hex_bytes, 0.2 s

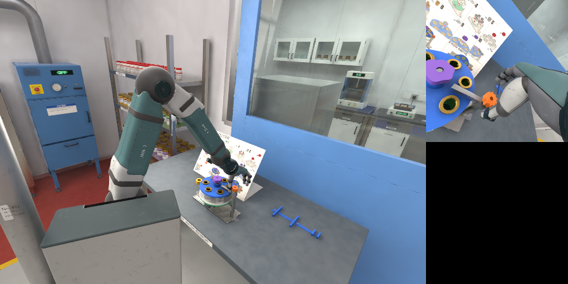R 140 550 766, 7 100 5, 80 -8 60, 78, tips 15 0 124, 22 93 126, 4 93 125. Base. Camera 729, 2 40 92, 100 -5 0

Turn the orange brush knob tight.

8008187F77DB7FC80030E800800800800800800800800800800800800
